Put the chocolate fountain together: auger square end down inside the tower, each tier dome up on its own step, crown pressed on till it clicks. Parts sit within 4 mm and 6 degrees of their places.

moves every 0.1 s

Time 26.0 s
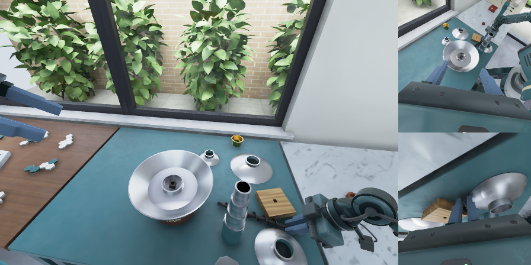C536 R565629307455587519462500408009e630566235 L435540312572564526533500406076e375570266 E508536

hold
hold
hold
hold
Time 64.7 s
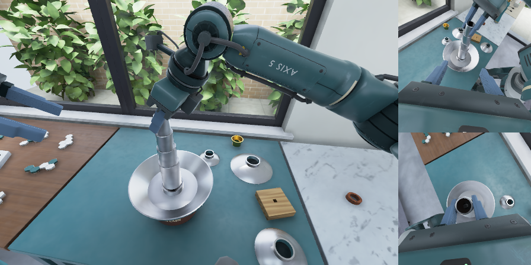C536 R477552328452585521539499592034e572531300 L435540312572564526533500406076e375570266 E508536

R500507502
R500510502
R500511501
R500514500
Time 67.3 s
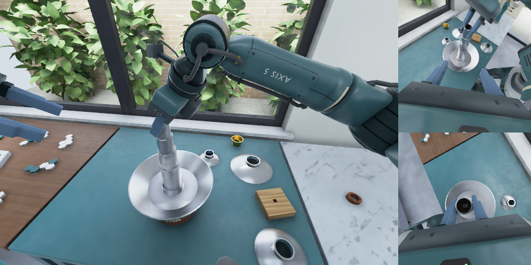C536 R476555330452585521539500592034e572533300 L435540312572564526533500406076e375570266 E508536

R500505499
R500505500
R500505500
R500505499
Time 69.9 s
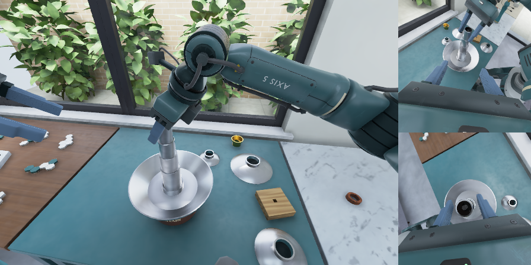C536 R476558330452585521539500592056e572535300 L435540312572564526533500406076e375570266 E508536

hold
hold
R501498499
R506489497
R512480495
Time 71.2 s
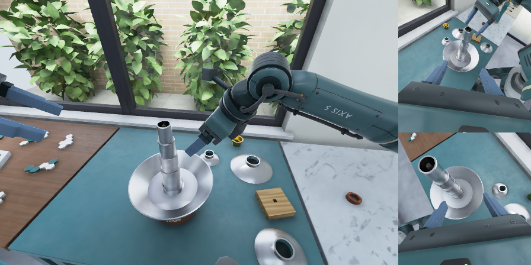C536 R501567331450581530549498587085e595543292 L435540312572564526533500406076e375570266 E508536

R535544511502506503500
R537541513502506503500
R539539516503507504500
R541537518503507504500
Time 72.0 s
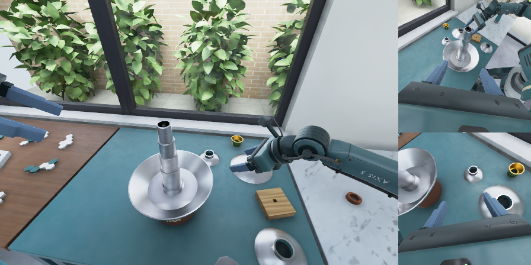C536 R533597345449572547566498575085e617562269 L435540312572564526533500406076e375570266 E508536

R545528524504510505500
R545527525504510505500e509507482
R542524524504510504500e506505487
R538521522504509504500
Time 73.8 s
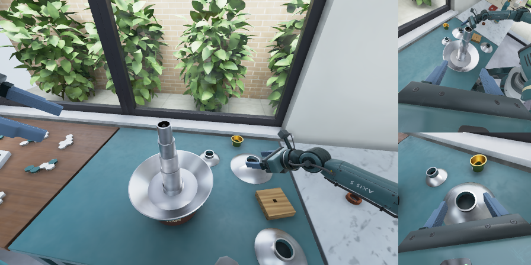C536 R554618367453562563580500560085e616571266 L435540312572564526533500406076e375570266 E508536

R492510511
R496505506
R498502502
hold
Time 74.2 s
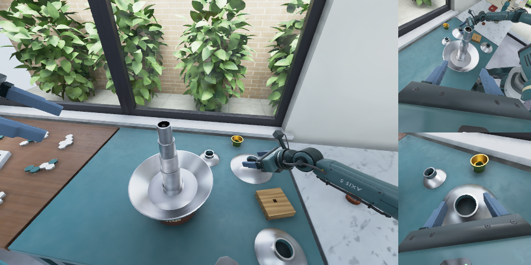C536 R553620370453562563580500560085e613573269 L435540312572564526533500406076e375570266 E508536

R500500500500500500460
R501500500500500500460
R501499500500500500460
R500499500500500500460
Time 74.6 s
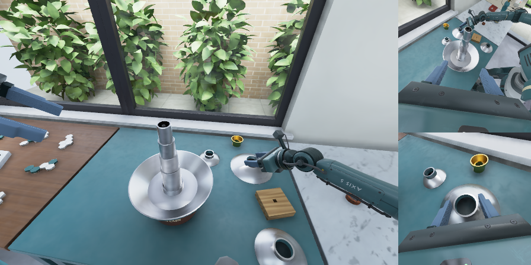C536 R553620370453562563580500560062e613573269 L435540312572564526533500406076e375570266 E508536

R500500500500500500460
R500500500500500500490
R500500500500500500490
R500500500500500500490
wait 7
R500501501
hold
hold
hold
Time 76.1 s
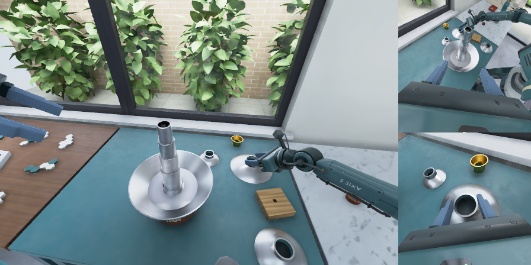C536 R553620370453562563580500560056e613573269 L435540312572564526533500406076e375570266 E508536

R499490500500498500500
R497477499500497500500
R493463498500496500500
R488459495500496500500
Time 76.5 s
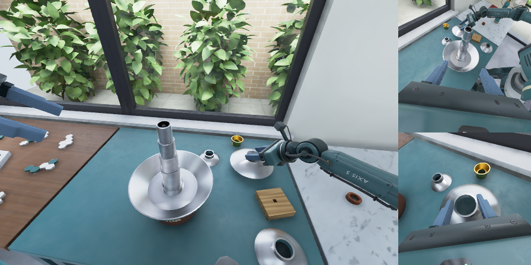C536 R551610369451563560577500563056e614570270 L435540312572564526533500406076e375570266 E508536

R487463494500494500500
R487469493500493500500
R482466491500490501500
R475458487500488501500
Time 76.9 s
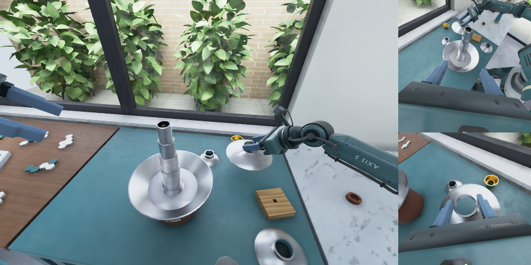C536 R544595365443562554569501572056e615564271 L435540312572564526533500406076e375570266 E508536

R470453485501487500500e498481510
R470452485501488500500
R471453485500489500500
R471452485500489500500
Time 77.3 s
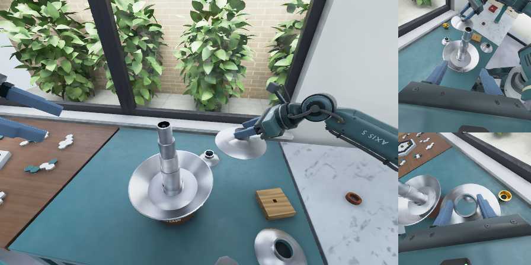C536 R532575359435563544556500583056e614557276 L435540312572564526533500406076e375570266 E508536

R471452485500489500500
R470452485500489501500
R470453485500489501500
R470453484500488500500
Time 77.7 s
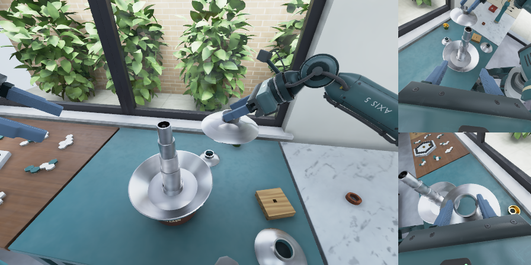C536 R519555352429562532541500591056e608549283 L435540312572564526533500406076e375570266 E508536

R468455482500487500500
R464459481500486500500
R460465479500488500500
R457471477500491500500
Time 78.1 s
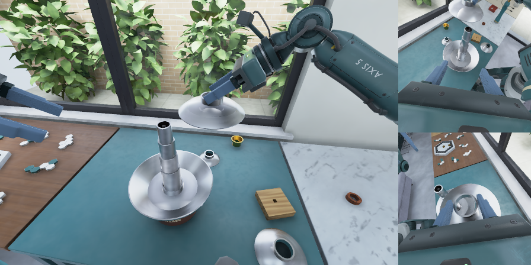C536 R504539344425563519524500597056e598541290 L435540312572564526533500406076e375570266 E508536

R454482475500492501500
R452491474500492501500
R454499476500493501500
R460504478500493500500e478496509
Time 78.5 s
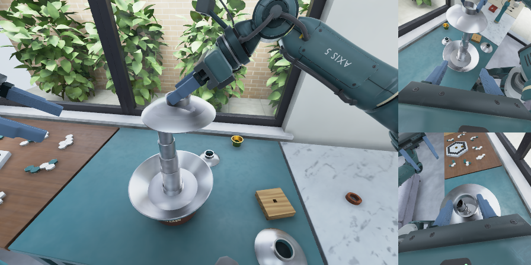C536 R484536333422562510513501599056e588537296 L435540312572564526533500406076e375570266 E508536

R470511483500495500500e485501506
R481517489501497500500e493506503
R491520495
R497517498
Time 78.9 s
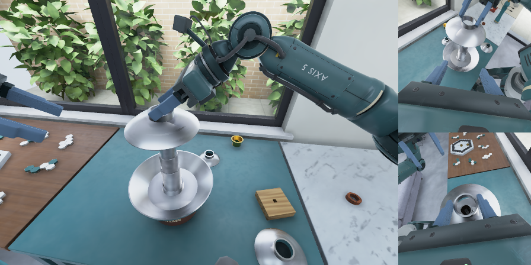C536 R477542329422562508509500600056e583538298 L435540312572564526533500406076e375570266 E508536

R500510500
hold
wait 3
R502505498
R503513496
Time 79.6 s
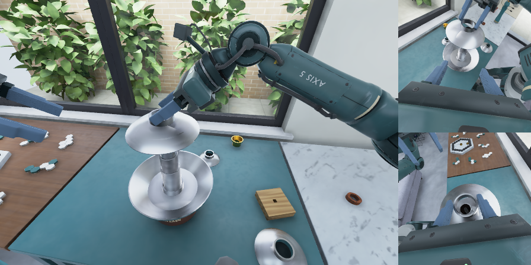C536 R477545329422562508510500600056e584540297 L435540312572564526533500406076e375570266 E508536

R503524496
R502531498
R500535499
R500535500
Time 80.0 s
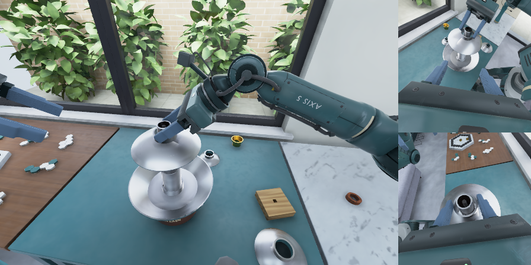C536 R478557328422562508510499600056e587547296 L435540312572564526533500406076e375570266 E508536

R500531499499500500500
R500524499
R500518499
R500514500
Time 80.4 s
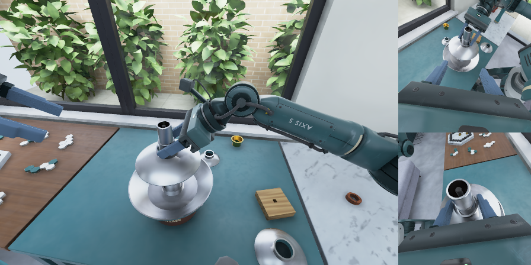C536 R478568328422562507510500600056e588553295 L435540312572564526533500406076e375570266 E508536

R501515500
R501518500
R500521500
R500522499
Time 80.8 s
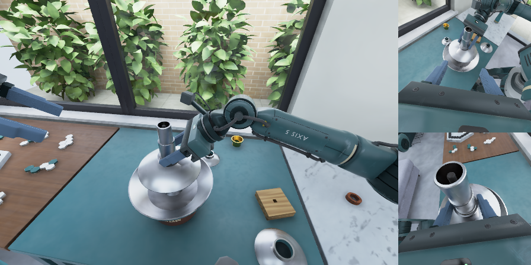C536 R478576328422562507510500600056e588557294 L435540312572564526533500406076e375570266 E508536

R500520499
R500516499
R500509500
hold
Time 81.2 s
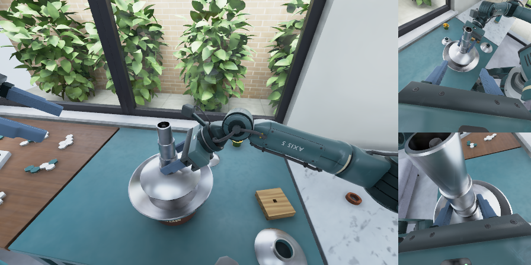C536 R477582328422562508510500600056e588561293 L435540312572564526533500406076e375570266 E508536

R501503500
hold
R501503500500500499522
R500502500
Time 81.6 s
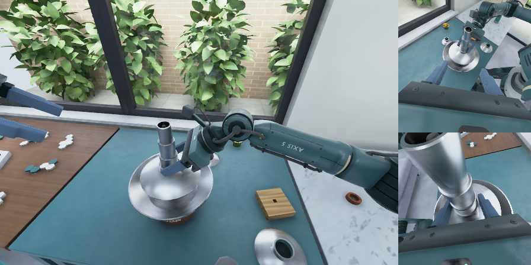C536 R478582328422562507510500600061e589561293 L435540312572564526533500406076e375570266 E508536

R499498501
R499497501500500501500
R501498500
R508494499
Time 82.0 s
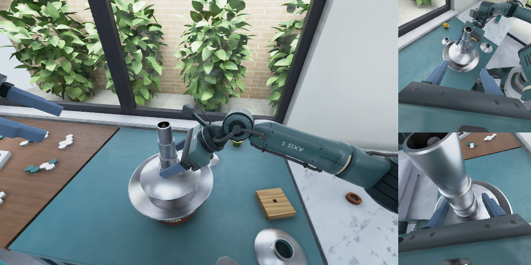C536 R478582328422562507510500600078e589561293 L435540312572564526533500406076e375570266 E508536

R516487498
R525483497
R532485495
R537497492500499499500
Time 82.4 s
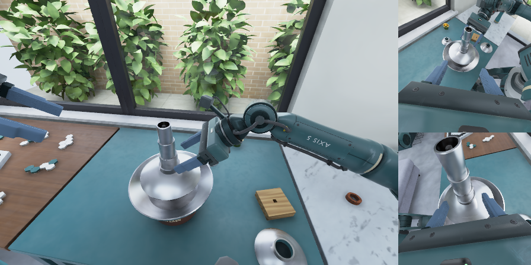C536 R489575327422562508510500600078e596559290 L435540312572564526533500406076e375570266 E508536

R538513489500498498500
R537527487500497497500
R536533485500497498500
R536536484500497498500
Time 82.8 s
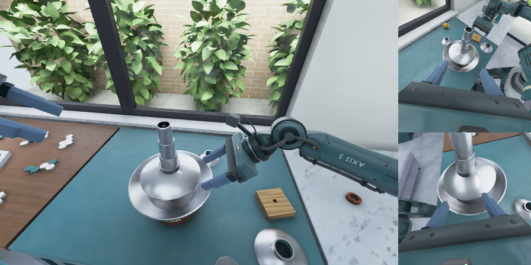C536 R505587321423564505506499600078e608563279 L435540312572564526533500406076e375570266 E508536

R537535484500497497500
R539532482500496497500e525504469
R541529481500496497500
R543525479500496497500
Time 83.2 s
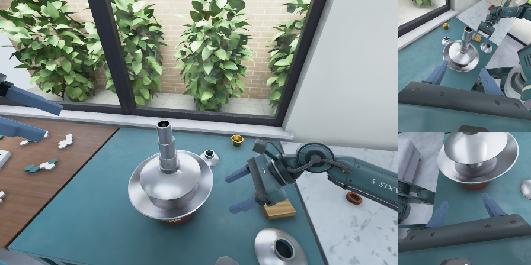C536 R522600313426567501501499600078e619565266 L435540312572564526533500406076e375570266 E508536

R544522477500496496500
R544519476500495496500
R545517476499495496500
R545515475500495496500
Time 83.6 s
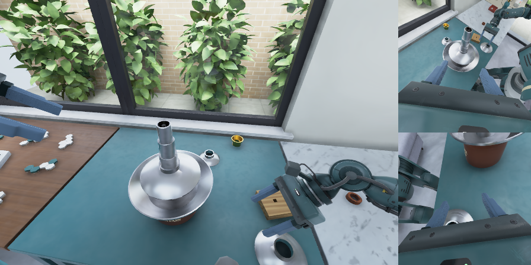C536 R541607303430571496494499600078e628563250 L435540312572564526533500406076e375570266 E508536

R545513475500495496500
R542511476500495496500
R537509479500496496500
R527506485500497497500
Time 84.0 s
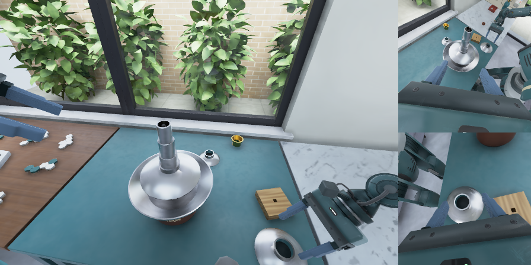C536 R557612294434575492488499599078e632557236 L435540312572564526533500406076e375570266 E508536

R518504490500498498500
R509502496
R503501499499499500500
R500500500
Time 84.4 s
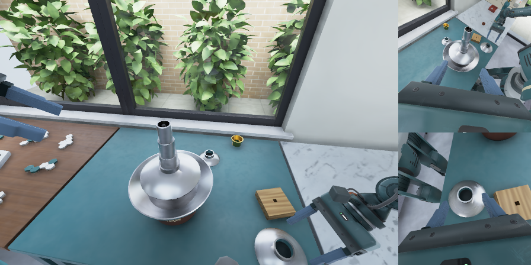C536 R561612292435575491486500599078e633555233 L435540312572564526533500406076e375570266 E508536

R500500500500500500500
R500500500
hold
hold
R494506499
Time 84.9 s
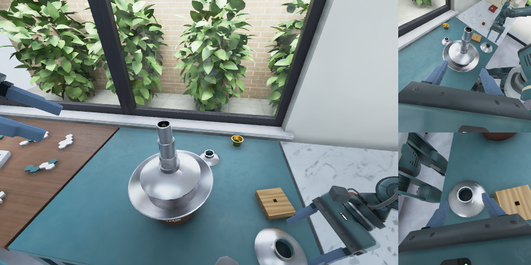C536 R561612292435575491486500599078e633555233 L435540312572564526533500406076e375570266 E508536

R488512499
R483516498
R483517498
R485515498
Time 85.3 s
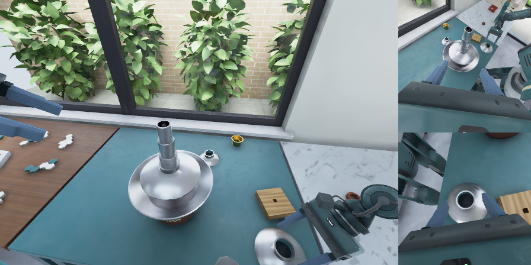C536 R555618291435575491486500599078e632559236 L435540312572564526533500406076e375570266 E508536

R488512499
R493507499e499501505
hold
hold
